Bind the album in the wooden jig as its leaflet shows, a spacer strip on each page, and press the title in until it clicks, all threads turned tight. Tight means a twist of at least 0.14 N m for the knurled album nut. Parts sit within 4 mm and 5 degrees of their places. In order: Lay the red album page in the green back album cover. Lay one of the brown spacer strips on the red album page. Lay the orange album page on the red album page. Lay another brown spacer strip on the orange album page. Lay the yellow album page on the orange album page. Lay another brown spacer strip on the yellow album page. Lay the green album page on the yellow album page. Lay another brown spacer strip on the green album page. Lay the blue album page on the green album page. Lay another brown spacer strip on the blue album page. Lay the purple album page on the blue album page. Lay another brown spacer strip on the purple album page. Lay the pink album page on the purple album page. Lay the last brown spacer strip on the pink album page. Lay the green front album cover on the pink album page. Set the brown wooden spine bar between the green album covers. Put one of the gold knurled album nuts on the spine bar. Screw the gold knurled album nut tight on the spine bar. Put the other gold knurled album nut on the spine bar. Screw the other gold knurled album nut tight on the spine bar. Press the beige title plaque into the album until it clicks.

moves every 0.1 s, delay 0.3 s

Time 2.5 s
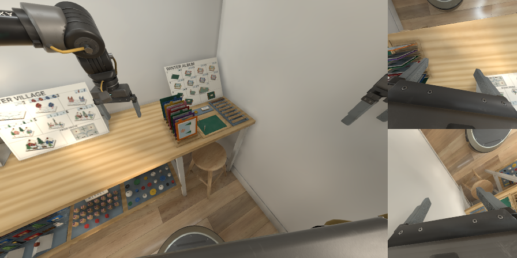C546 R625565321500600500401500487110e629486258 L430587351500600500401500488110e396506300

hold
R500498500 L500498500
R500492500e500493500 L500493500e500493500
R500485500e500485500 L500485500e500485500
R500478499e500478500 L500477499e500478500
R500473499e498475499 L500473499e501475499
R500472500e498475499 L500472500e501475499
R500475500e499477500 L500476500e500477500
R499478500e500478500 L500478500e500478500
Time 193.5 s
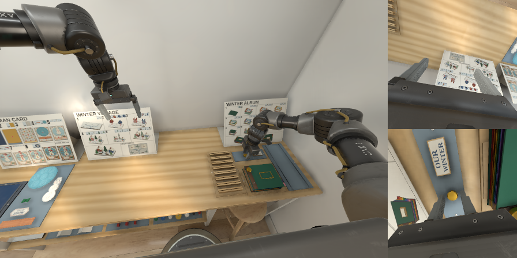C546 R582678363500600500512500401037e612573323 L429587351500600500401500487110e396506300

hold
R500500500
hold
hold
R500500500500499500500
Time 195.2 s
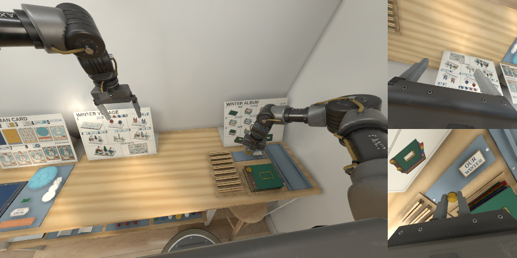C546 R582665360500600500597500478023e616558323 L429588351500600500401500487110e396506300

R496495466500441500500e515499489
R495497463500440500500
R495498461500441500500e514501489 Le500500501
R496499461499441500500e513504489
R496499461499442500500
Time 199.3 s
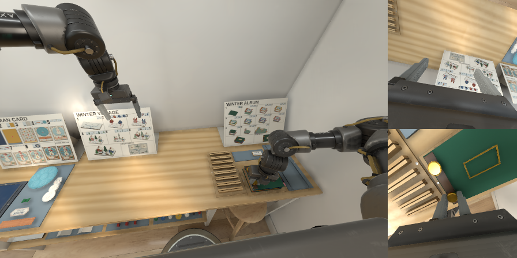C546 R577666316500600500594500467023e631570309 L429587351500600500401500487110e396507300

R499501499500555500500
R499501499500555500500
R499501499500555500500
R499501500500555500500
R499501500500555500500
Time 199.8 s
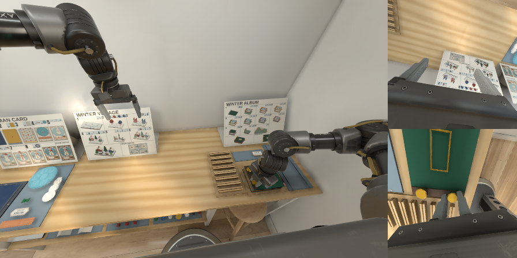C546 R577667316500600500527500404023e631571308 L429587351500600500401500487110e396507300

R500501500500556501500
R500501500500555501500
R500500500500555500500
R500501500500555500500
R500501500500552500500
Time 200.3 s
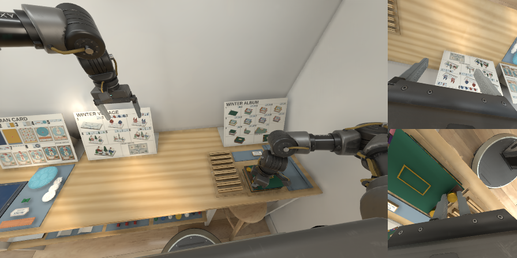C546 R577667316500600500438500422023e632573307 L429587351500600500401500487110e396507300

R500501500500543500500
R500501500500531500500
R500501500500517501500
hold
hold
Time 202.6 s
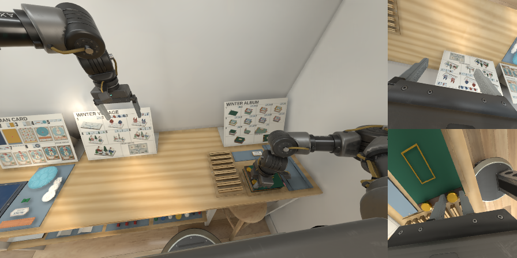C546 R577667316500600500515500401032e632574307 L429587351500600500401500487110e396506300

R500499500500435500500e499497502
R500500500500436500500
R500500500501436500500
R500500499500436500500
R500500499500436500500e499496502
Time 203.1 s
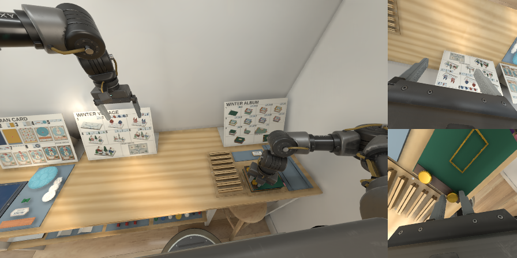C546 R577667316500600500595500470032e631573308 L429587351500600500401500487110e396507300

R500500500500436500500
R500500501500436500500
R500500500500436500500
R500500500500436500500
R501499499500436500500e500496501
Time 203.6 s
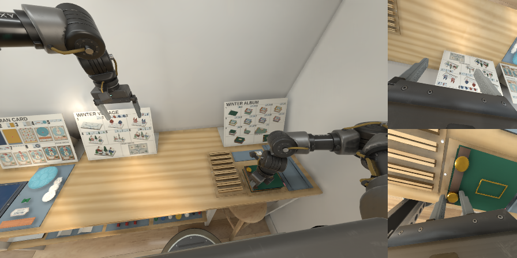C546 R577667316500600500569500572032e631572308 L429588351500600500401500487110e396507300

R501499500500435500500
R500500500500435500500
R499500500500437500500
R500500500500448500500
R500500500499464500488e499497502
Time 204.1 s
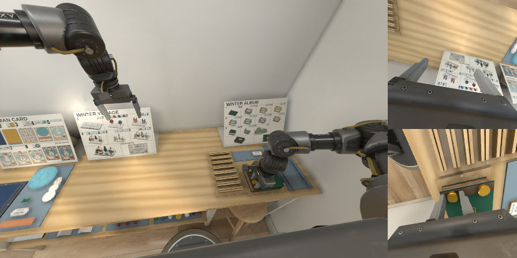C546 R577667316500600500467500594032e631571308 L429587351500600500401500487110e396506300

R500500500499491500500
R500500500500518500500
R500500499500542500500
R500500499500556500500
R500500500500563500500e500500500
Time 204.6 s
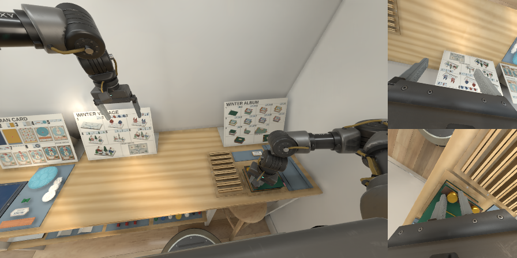C546 R577667316500600500421500561024e631571308 L429587351500600500401500487110e396507300

R500500500500563500500
R500500500500548500500
R500500500500533500500
R500500500500524500500
R500500500500522500500
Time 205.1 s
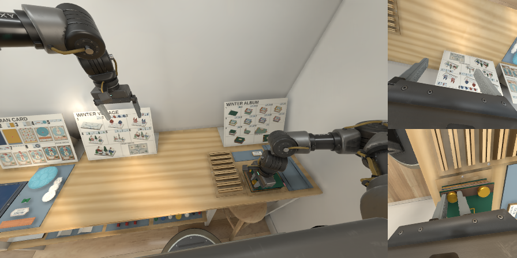C546 R577667316500600500504500600024e631572308 L429588351500600500401500487110e396507300

R500500500500521500500
R500500500500524500500
R500500500500538500500
R500500500500553500500e500498501
R500500500500562500500
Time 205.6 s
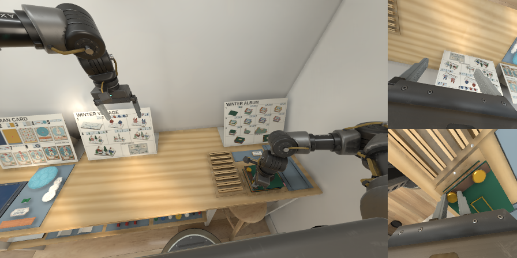C546 R577667316500600500545500589024e632572308 L429588351500600500401500487110e396507300

R500500500500565500500
R500500500500566500500
R500500500500565500500
R500500500500564500500
R500500500500565500500e500500500
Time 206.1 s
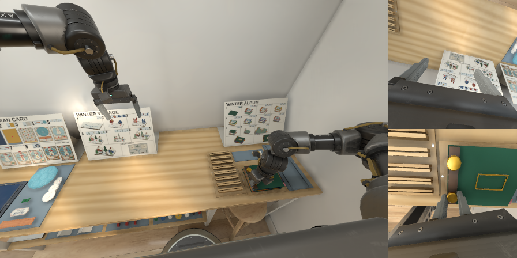C546 R577667316500600500599500515024e632573307 L429587351500600500401500487110e396507300

R500500500500566500500
R500500500500566500500
R500500500500565500500
R500500500500564500500e501500500
R500500500500565500500
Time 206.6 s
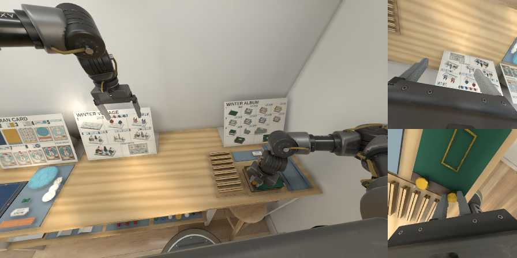C546 R577667316500600500556500417024e632574307 L430588351500600500401500487110e396507300

R500500500500565500500
R500500500500565500500
R500500499500565500500e500502499
R500500499500564500500
R500500499500563500500
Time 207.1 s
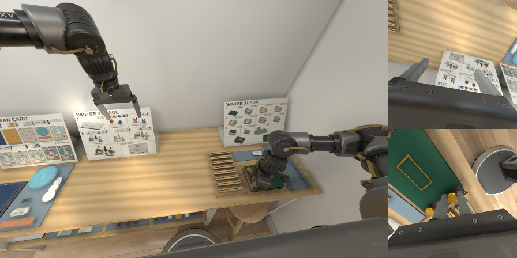C546 R577667316500600500450500413024e632575306 L429587351500600500401500487110e396506300

R500500500500552500500e500500500
R500500500500540500500
R500500500500522500500
hold
hold
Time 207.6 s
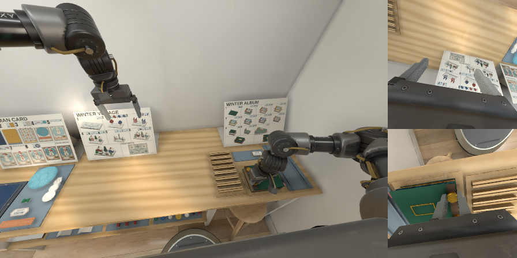C546 R577667316500600500400500496024e632575306 L429588351500600500401500487110e396507300

R500500500500500500500
hold
R500500500500494500510
R500500500500482500508
R500500500500465500500
R500500500500450500500
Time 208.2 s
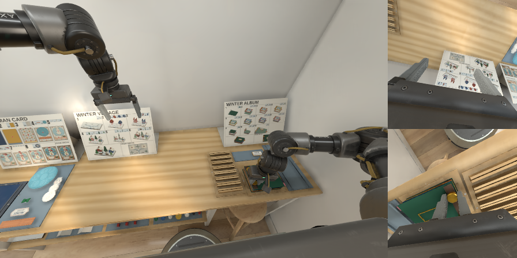C546 R577667316500600500400500508024e632576306 L429588351500600500401500487110e396507300

R500500499500440500500e500496502
R500500499500436500500
R499500500500435500500
R499500500500435500500
R500500500500435500500
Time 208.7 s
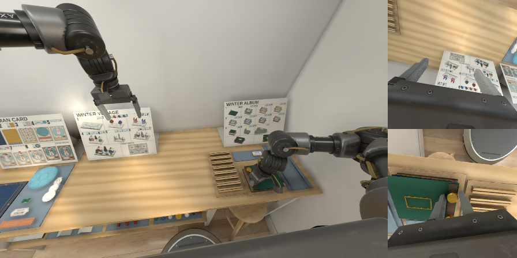C546 R577667316500600500422500438032e632575306 L429587351500600500401500487110e396507300

R500500500500435500500e500496502
R500500500500436500500
R500499500500435500500
R500499500500435500500
R500500500500435500500
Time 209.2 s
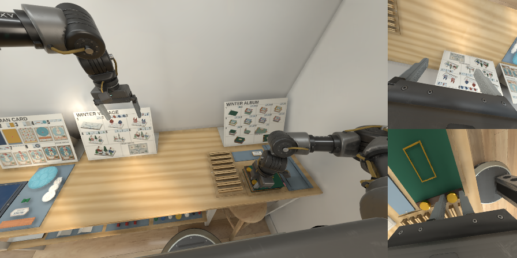C546 R577667316500600500522500402032e631574307 L429587351500600500401500487110e396507300

R500500500500436500500e500496502
R500500500500435500500
R500500500500435500500
R500500499500435500500
R500500500500435501500e501496500
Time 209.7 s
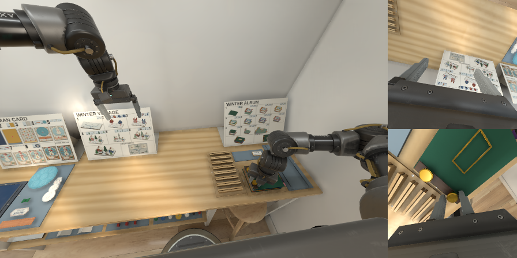C546 R577667316500600500597500477032e631573308 L429587351500600500401500487110e396506300

R500500500500435501500
R500500500500435500500
R500500500500435500500
R500499500500434500500
R500499500500434500500e499496502
